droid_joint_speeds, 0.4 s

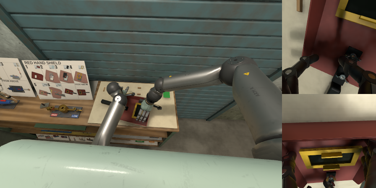R joints 80 14 -123 91 -37 -5 -9, 452 23 34, -1 30 -95, -99 10 4, 126, tips 0 -76 145, 23 74 147, 0 74 147, -23 74 147. L joints 3 -4 -15 100 48 -90 -29, 510 155 51, 23 -10 -97, -97 -8 -22, 38, tips 0 28 144, 23 -102 129, 0 -28 147, -23 -103 129. Torso joints 907. Base. Head 4 57. Camera 122 6 770, 54 4 -84, 8 -100 0

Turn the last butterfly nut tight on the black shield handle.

[0.00, 0.00, 0.00, 0.00, 0.00, 0.00, 0.00, 0.00, 0.000, 0.000, 0.000, 0.000, 0.000, 0.000, 0.000, 0.000, 0.000, 0.000, 0.000, 0.000, 0.02, 0.00, -0.06, -0.02, 0.01, 0.01, 0.05, 0.71, 0.000, 0.003, 0.003, 0.000, 0.000, 0.000, 0.000, 0.000, 0.000, 0.000, 0.000, 0.000, 0.000, 0.000, 0.000, 0.000, 0.00, 0.00]
